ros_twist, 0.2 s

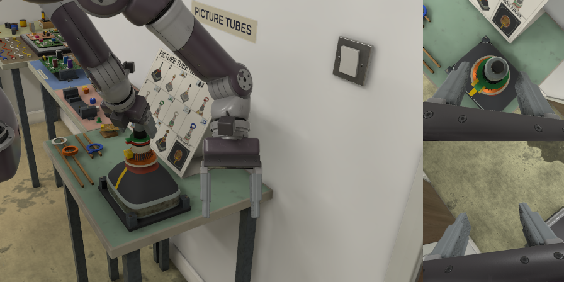R 405 -428 247, -31 -50 -81, -86 51 1, 74. L 428 -11 220, 44 36 -82, 60 -80 -2, 70. Base. Camera 33 -895 690, 51 73 -46, 83 -56 3

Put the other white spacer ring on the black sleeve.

right_twist: {linear: {x: 0.000, y: 0.000, z: 0.000}, angular: {x: 0.00, y: 0.00, z: 0.00}}
right_gripper: {position: 0.074}
left_twist: {linear: {x: -0.063, y: -0.043, z: 0.035}, angular: {x: -0.05, y: 0.16, z: -0.20}}
left_gripper: {position: 0.070}
cmd_vel: {linear: {x: 0.000, y: 0.000}, angular: {z: 0.00}}
